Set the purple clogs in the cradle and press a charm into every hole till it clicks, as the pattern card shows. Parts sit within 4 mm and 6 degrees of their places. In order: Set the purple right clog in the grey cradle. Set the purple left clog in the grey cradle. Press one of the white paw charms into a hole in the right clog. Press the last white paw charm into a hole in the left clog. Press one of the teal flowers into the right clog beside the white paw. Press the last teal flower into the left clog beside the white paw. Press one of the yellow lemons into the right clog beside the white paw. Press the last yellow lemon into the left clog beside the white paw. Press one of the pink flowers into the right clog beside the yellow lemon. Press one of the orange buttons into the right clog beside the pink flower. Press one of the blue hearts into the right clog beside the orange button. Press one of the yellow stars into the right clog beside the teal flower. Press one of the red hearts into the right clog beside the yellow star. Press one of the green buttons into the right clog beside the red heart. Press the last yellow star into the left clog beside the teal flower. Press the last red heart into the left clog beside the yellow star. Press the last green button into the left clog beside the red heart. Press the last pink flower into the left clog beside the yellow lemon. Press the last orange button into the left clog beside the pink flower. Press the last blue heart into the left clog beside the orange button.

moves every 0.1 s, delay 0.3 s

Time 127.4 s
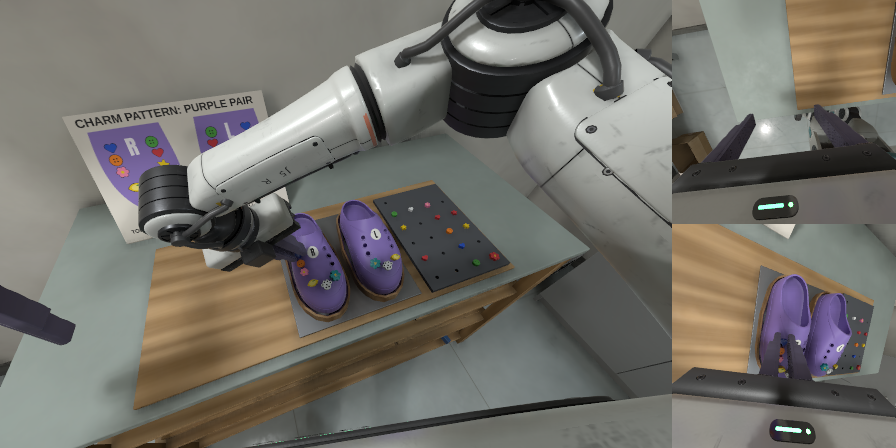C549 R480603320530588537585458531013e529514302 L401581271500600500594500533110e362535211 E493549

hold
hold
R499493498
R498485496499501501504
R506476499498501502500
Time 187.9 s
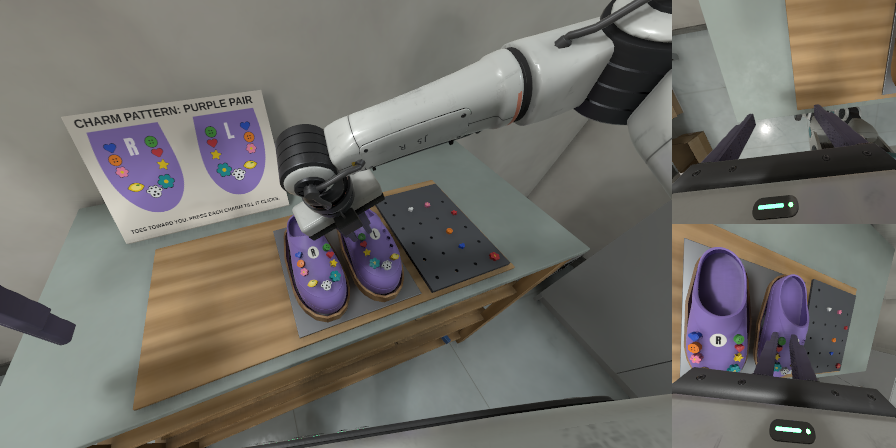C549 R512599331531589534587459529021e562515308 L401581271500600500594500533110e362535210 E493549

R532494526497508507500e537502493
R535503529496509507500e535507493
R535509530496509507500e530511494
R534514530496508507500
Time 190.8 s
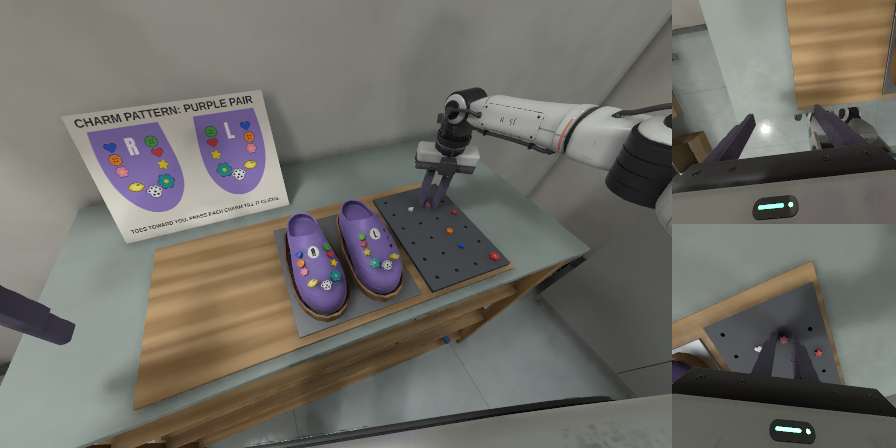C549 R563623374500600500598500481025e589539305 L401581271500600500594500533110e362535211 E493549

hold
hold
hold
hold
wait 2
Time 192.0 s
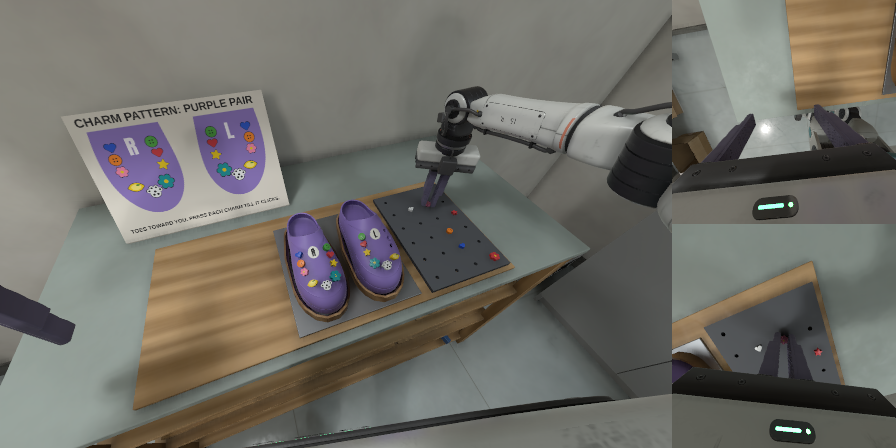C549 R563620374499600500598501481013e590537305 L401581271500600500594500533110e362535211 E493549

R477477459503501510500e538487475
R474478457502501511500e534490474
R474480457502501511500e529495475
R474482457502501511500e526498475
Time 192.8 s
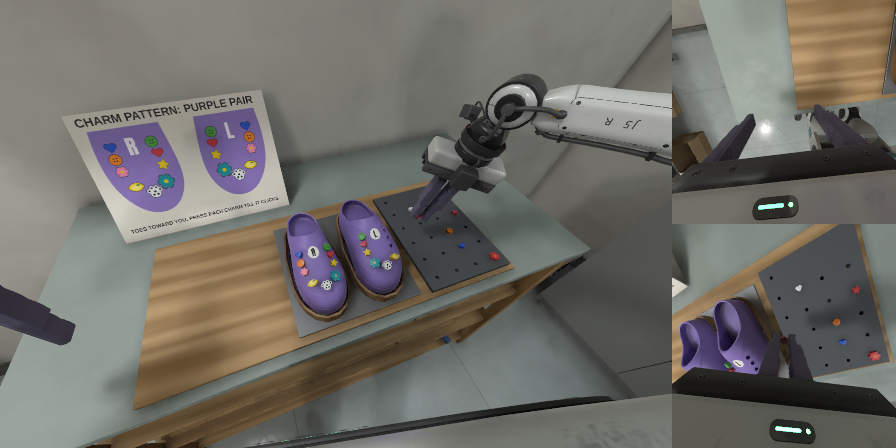C549 R543601341472595511593529479014e618530284 L401581271500600500594500533110e362535211 E493549

R482498477501500506500
R489502488
hold
R499502500
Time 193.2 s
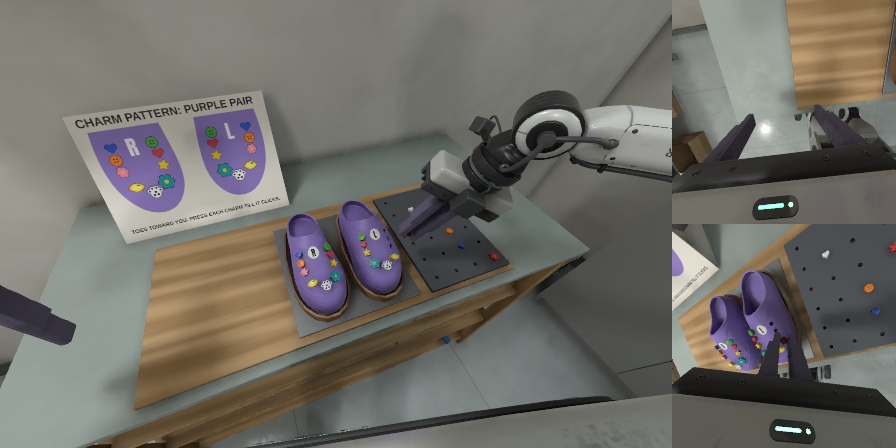C549 R533597326461591515589541480014e623531277 L401581271500600500594500533110e362535211 E493549

hold
hold
R500500500
hold
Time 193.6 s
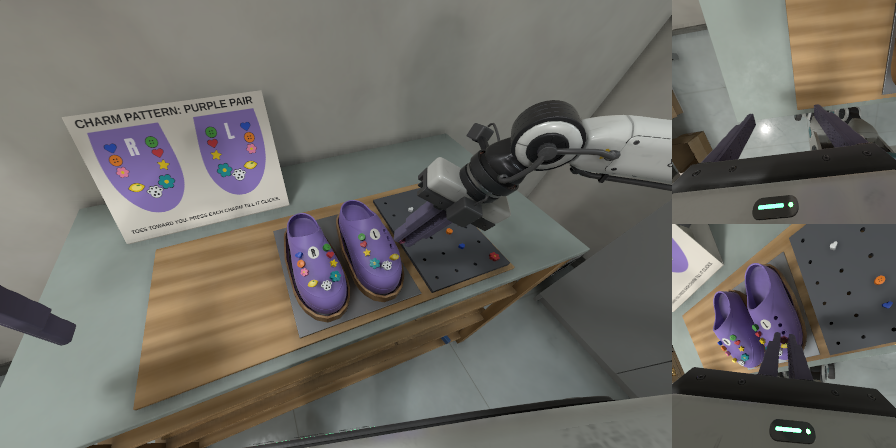C549 R532598326461591515589542480014e623531277 L401581271500600500594500533110e362535211 E493549

hold
R497505501500500501490
R494511503
R494513503500500500500
R494512503
R495511503
R496510502
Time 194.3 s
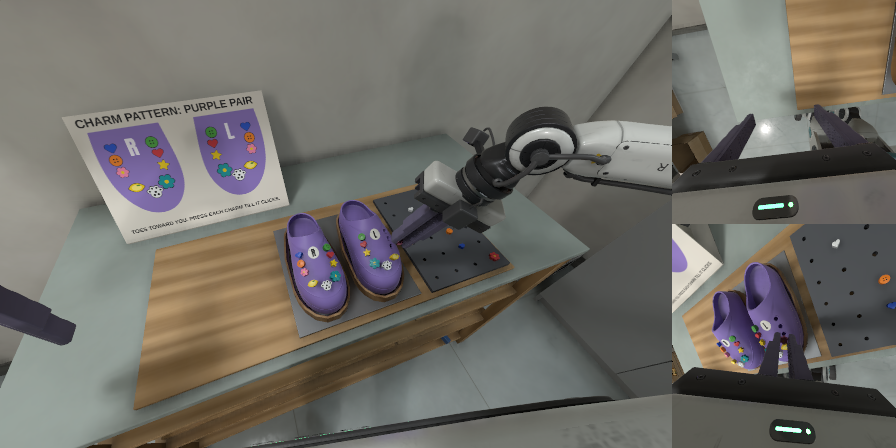C549 R530601326460590515588542480014e622532278 L401581271500600500594500533110e362535211 E493549

R497507500
hold
hold
R496508501
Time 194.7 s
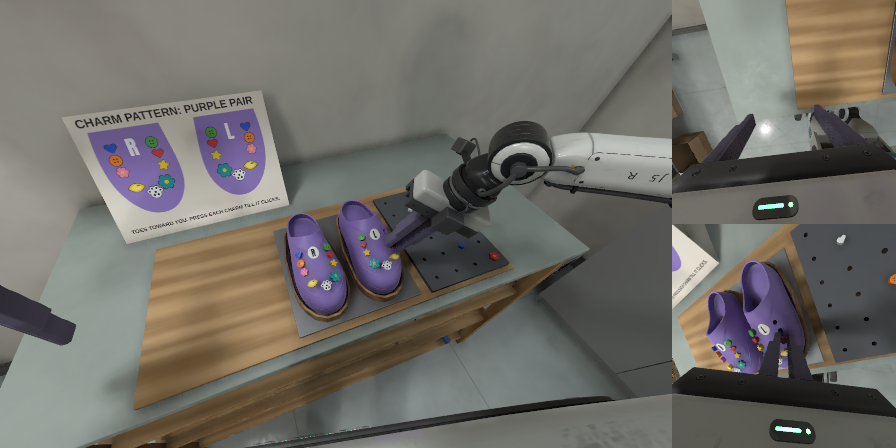C549 R528605328460590515589542481013e620533281 L401581271500600500594500533110e362535211 E493549

R495511501
hold
R496510501
R499503500
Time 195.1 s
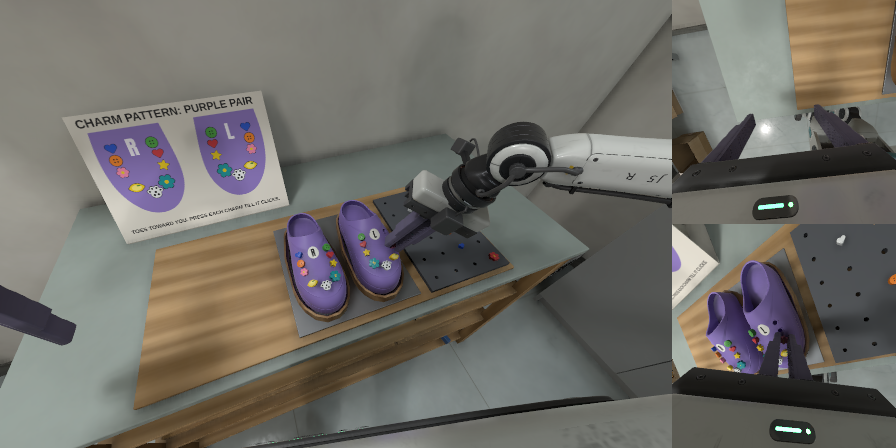C549 R528605328460591515589542481013e620533282 L401581271500600500594500533110e362535211 E493549

R501496499
R502494499
R502495499
hold
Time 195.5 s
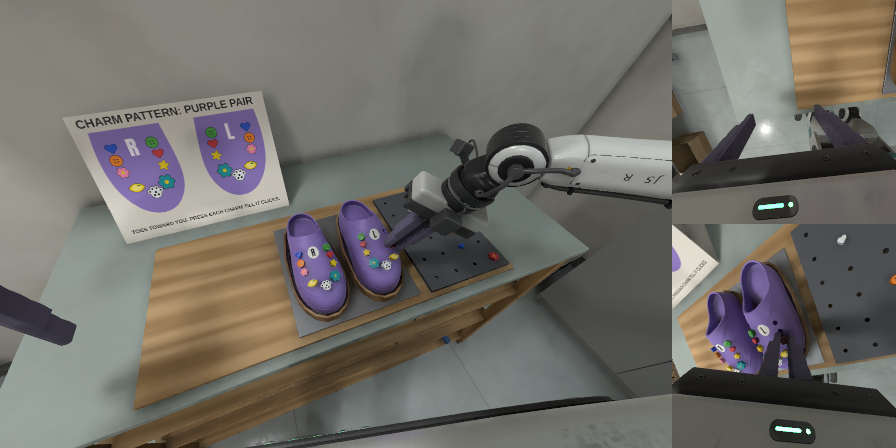C549 R528605328460590515589542481013e620533281 L401581271500600500594500533110e362535211 E493549

hold
hold
hold
hold
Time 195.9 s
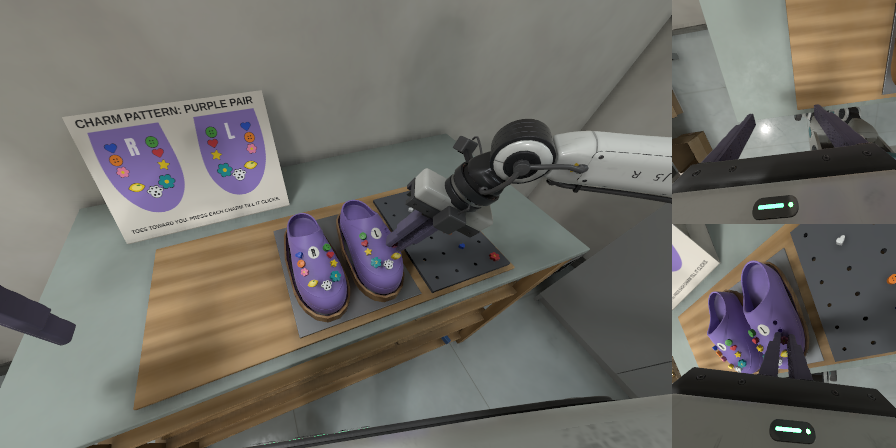C549 R529604327460591515589542480013e621533280 L401581271500600500594500533110e362535210 E493549

R499504500
R498508500
R498506500
R499504500500500500510
R499504500500500500508
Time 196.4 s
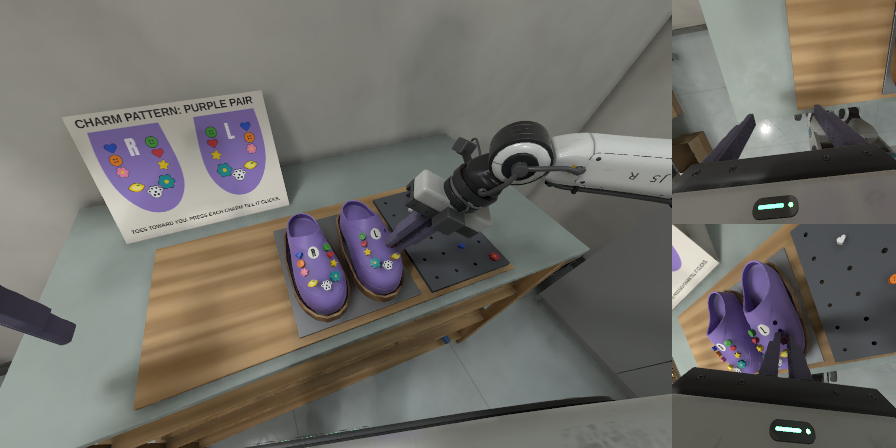C549 R529606327460591515589542480013e621534281 L401581271500600500594500533110e362535211 E493549

hold
hold
hold
hold
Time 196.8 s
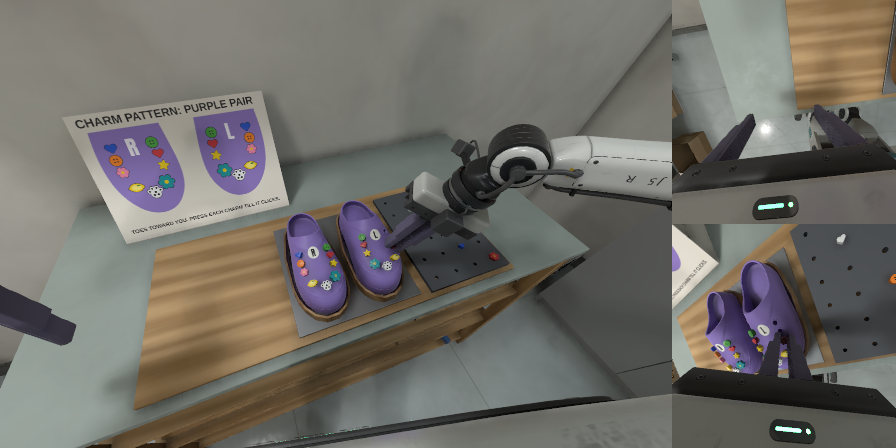C549 R529606327460591516589542480022e621534281 L401581271500600500594500533110e362535211 E493549

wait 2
R502497499499499499500
R507491500499498498505
R518489505500495495500e501491497
R528493511501491492500
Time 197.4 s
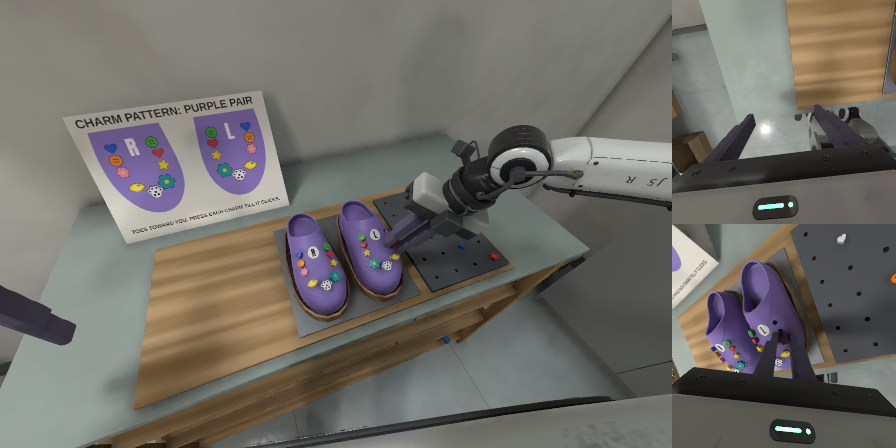C549 R528606327460590516588543481021e621534281 L401581271500600500594500533110e362535211 E493549

R534500517501489490500
R536506520500488489500
R536510522500487488500
R536513523500487488500
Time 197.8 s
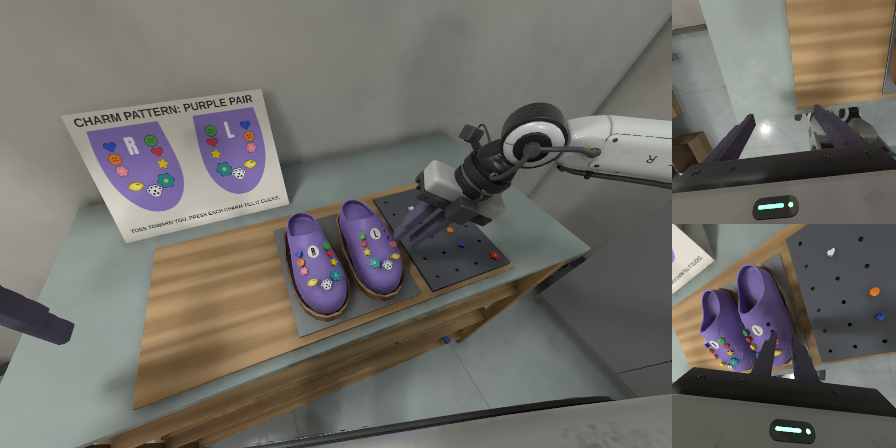C549 R538601330467594512593534490026e622530279 L401580271500600500594500533110e362535211 E493549

R535515523499487489500
R534516522499487489500e490500512
R533517522499487489500e488498513
R531518521498488490500
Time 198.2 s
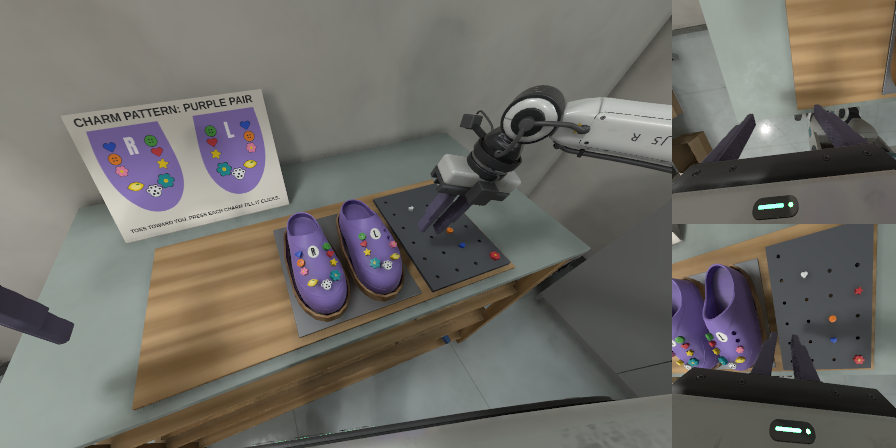C549 R554606340482598506598518509026e618531283 L401581271500600500594500533110e362535211 E493549

R524517517498490492500
R517515511499493494500
R509509506500496496500
R503504502
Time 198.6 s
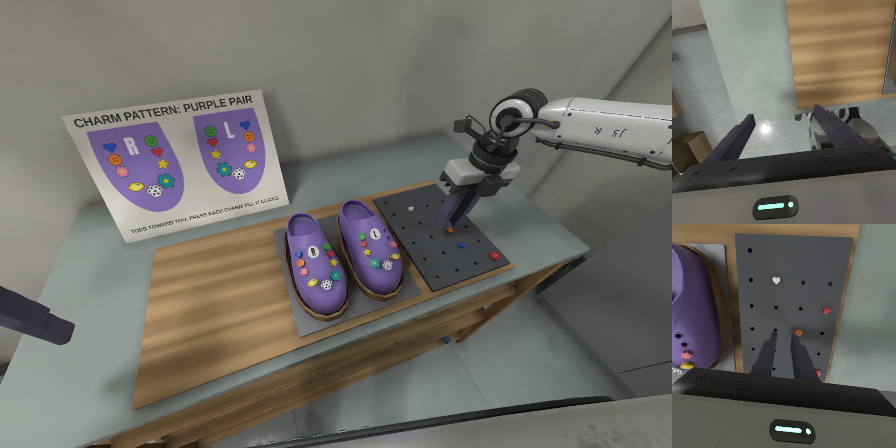C549 R567613348494600501597505526026e614531288 L401581271500600500594500533110e362535211 E493549

R500502500
hold
hold
hold
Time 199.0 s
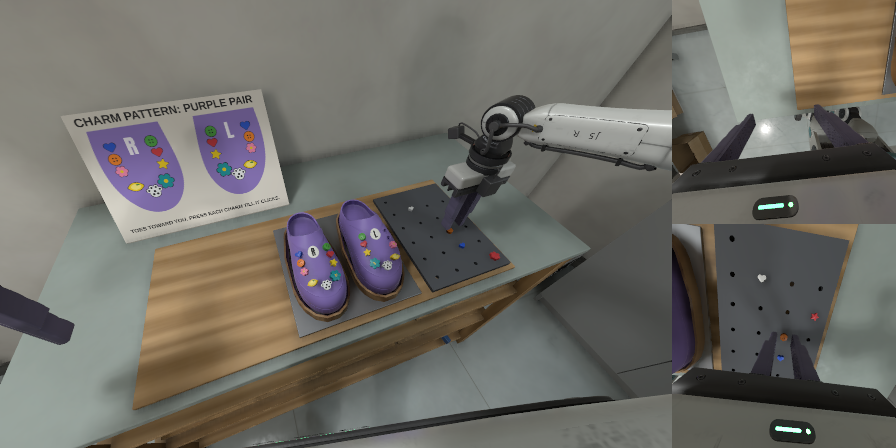C549 R571618351500600500595500533026e612532290 L401581271500600500594500533110e362535211 E493549

hold
R500505500
R500510500
R500512500
R500510500
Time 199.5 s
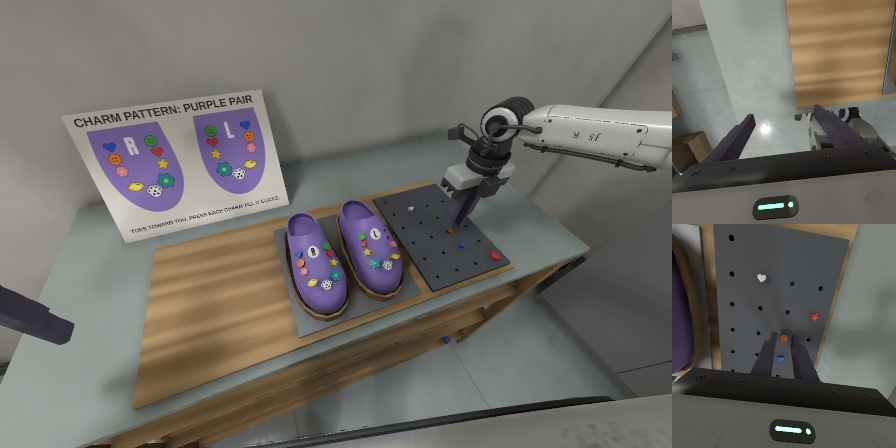C549 R571619351500600500595500532026e612533290 L401581271500600500594500533110e362535211 E493549

R500506500
hold
hold
R499500500500500500474
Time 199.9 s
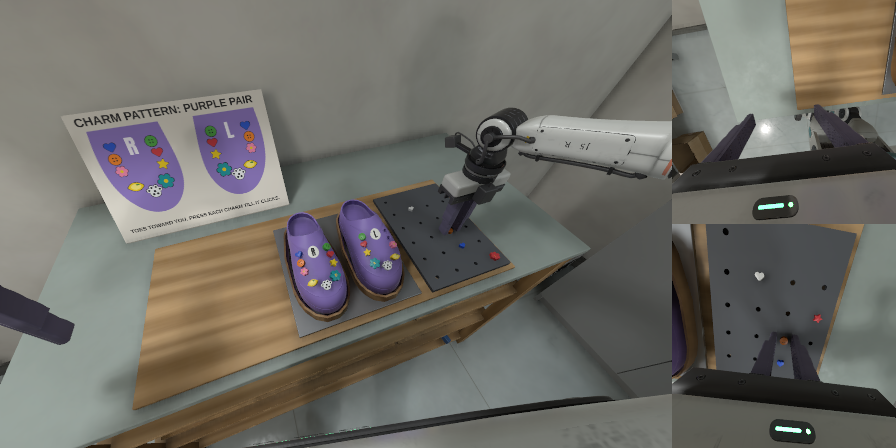C549 R571623351500600500595500532026e611534291 L401581271500600500594500533110e362535211 E493549

hold
R500500500
hold
hold
hold
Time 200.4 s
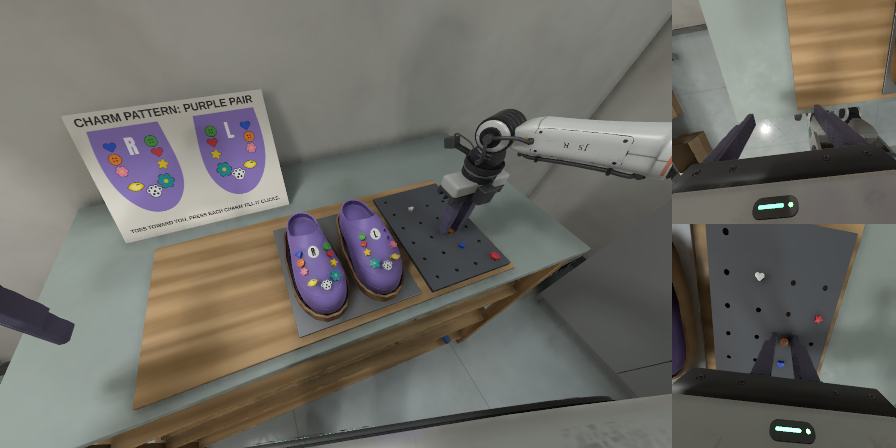C549 R571623351500600500595500532016e611534291 L401581271500600500594500533110e362535211 E493549

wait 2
R500493500500500501500
R497486499500500502509
R486479493501500505500
R476475486502501509500
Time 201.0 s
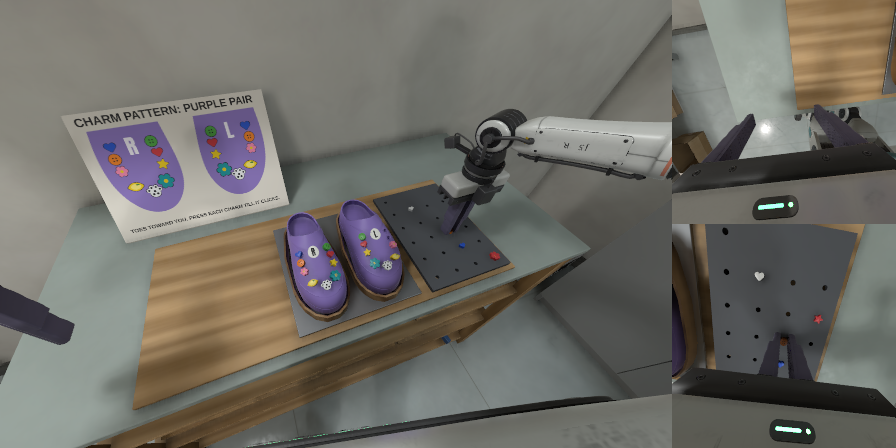C549 R571623351500600500595500532013e611534291 L401581271500600500594500533110e362535211 E493549

R467472482503502512500
R461473479503501514500
R458474477503501514500
R457475477503501514500e510496488
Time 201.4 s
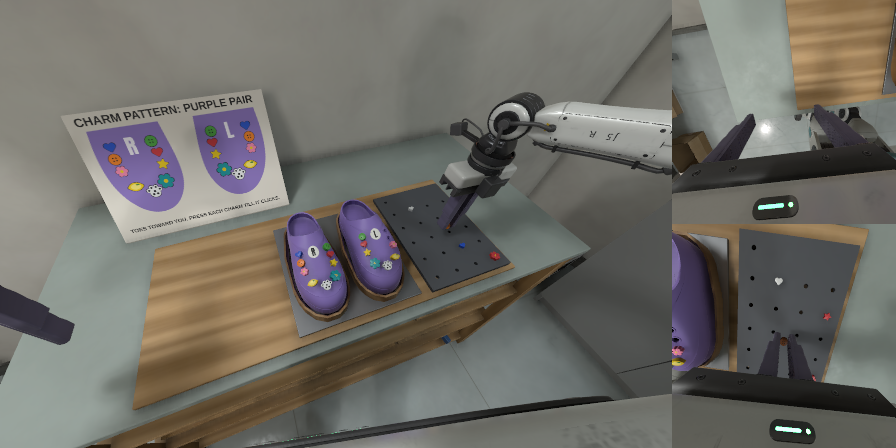C549 R564612347490599503595508531014e615532287 L401581271500600500594500533110e362535211 E493549

R458477477503501514500e507495490
R459480478502501513500
R466487483502501511500
R474493489501500508500
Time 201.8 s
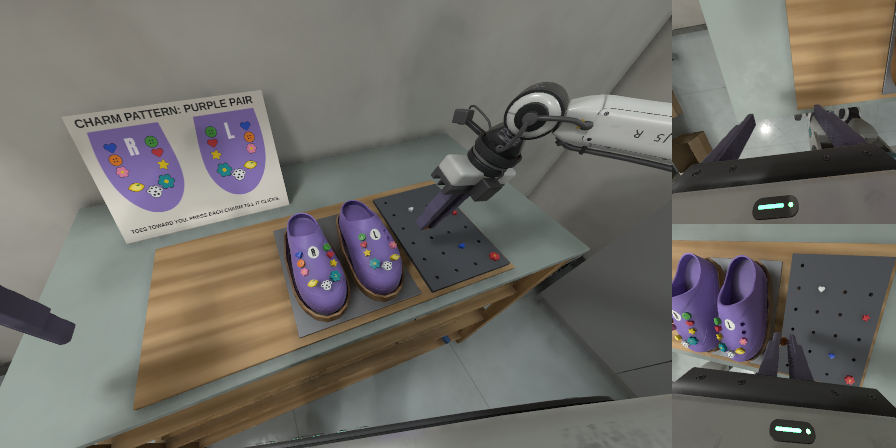C549 R543600336468594510591528531014e621530280 L401581271500600500594500533110e362535211 E493549

R486499494500500505500
R495501498
R499502500
hold
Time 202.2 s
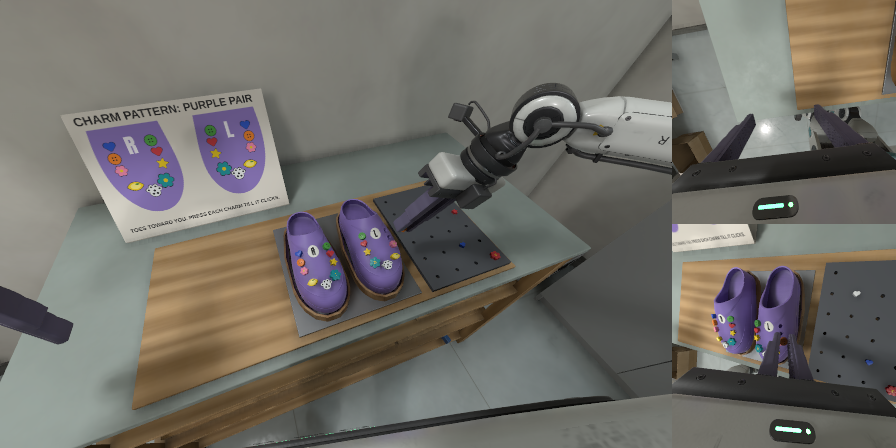C549 R531595331457590512587538531014e622530279 L401580271500600500594500533110e362535211 E493549

hold
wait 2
R497505501501500500490
R494511502
R493513502
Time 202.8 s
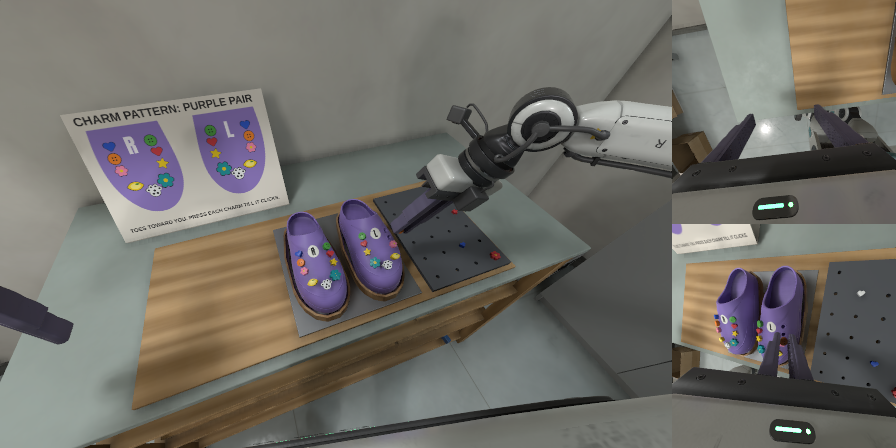C549 R531596331456589512587539531014e622530279 L401580271500600500594500533110e362535211 E493549

R493512502
R494511502
R495509501
R497505501
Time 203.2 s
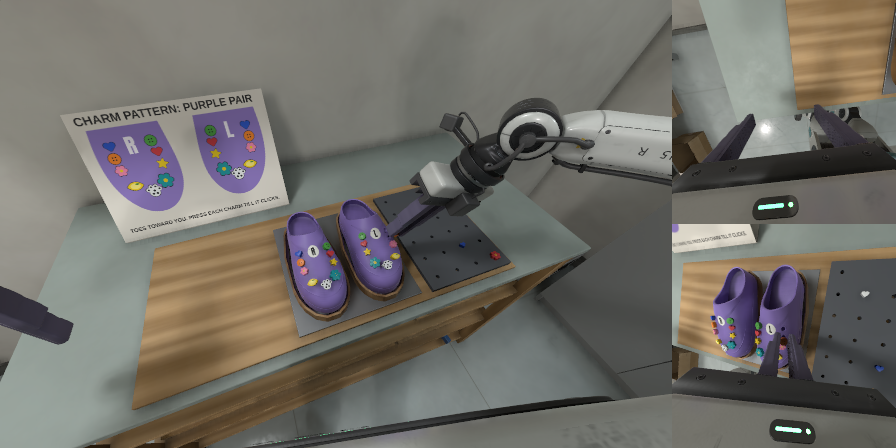C549 R529600331456589512587538531013e620531281 L401580271500600500594500533110e362535211 E493549

hold
hold
R496507501
R495510501
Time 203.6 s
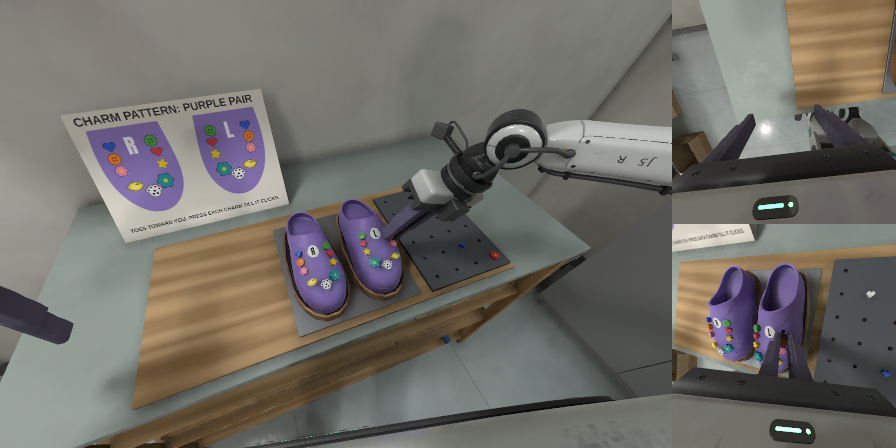C549 R527603332456589513587538531013e619532283 L401580271500600500594500533110e362535211 E493549

R495510501
R496509501
R499503500
R502497499
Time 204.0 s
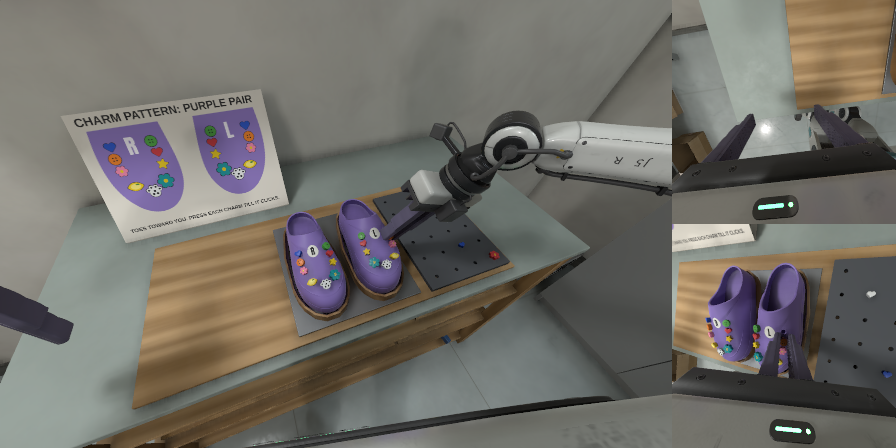C549 R527603333456589513587538531013e618533284 L401580271500600500594500533110e362535212 E493549

R502495499
hold
R501497500
hold
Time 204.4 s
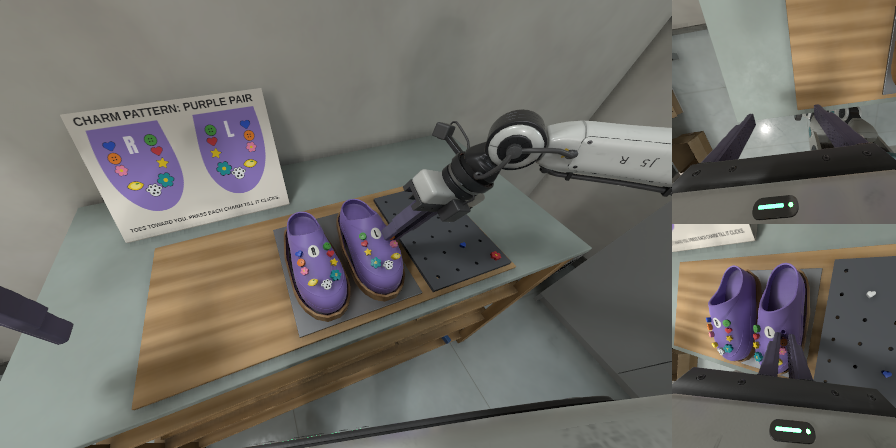C549 R527602332456589513587538531013e620532282 L401580271500600500594500533110e362535211 E493549

hold
hold
hold
R500503500
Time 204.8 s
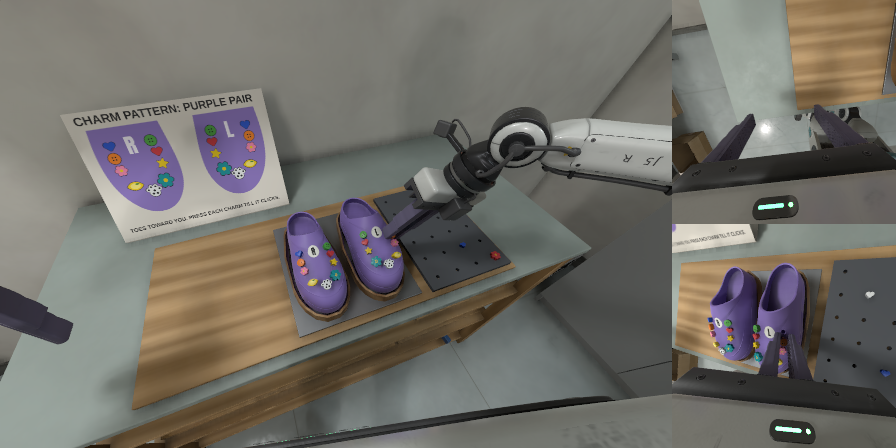C549 R527602332456589513587538531013e620532282 L401580271500600500594500533110e362535211 E493549

R499506501
R499506500
R500502500500500500510
R500502500499500499508
hold
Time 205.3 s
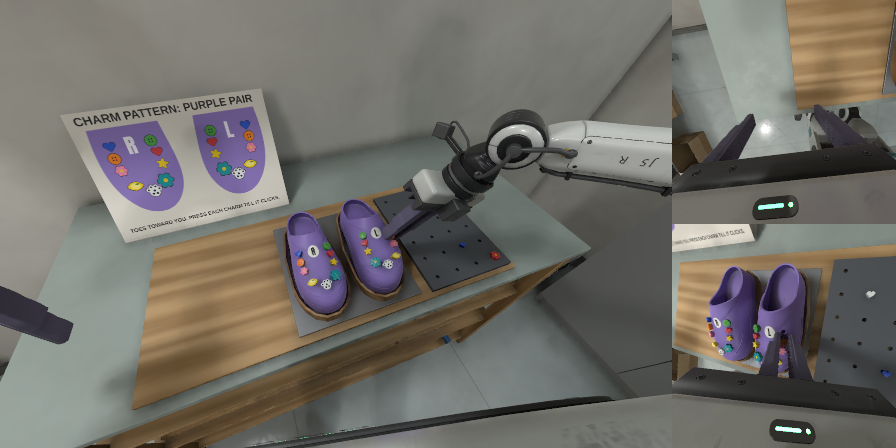C549 R527603332456589513587538531013e619533283 L401580271500600500594500533110e362535211 E493549

R500502500500500500500
hold
hold
hold
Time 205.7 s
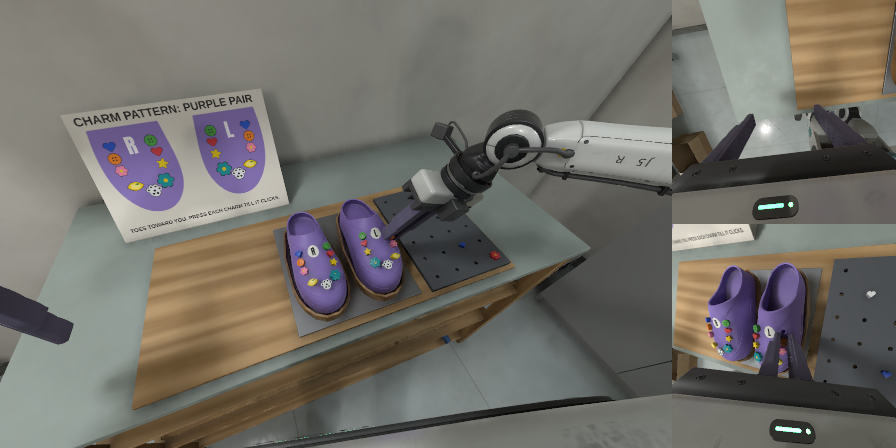C549 R527603332457589512587538531023e619533283 L401580271500600500594500533110e362535211 E493549

hold
R503496500500500499500
R509491500499500498503
R522493502499500495500
R535501504498499491500
